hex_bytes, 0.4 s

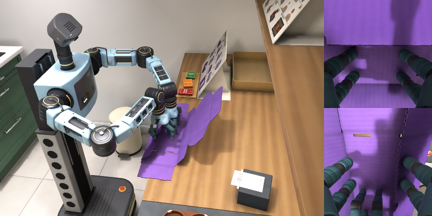R -44 916 1078, 13 99 -3, -97 13 21, 68, tips 18 -42 131, 19 42 131, -19 42 131, -19 -42 131. L 4 959 1188, 8 100 -2, 21 0 98, 56, tips 18 36 131, 19 -36 131, -19 -36 131, -19 36 131. Base. Camera 1838, -3 58 82, 100 6 0

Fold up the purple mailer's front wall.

8007F780880080080081E8008008008007F480C8007E98088008008007FC8087FE800800800793800800800800800800800800800800800800800800800
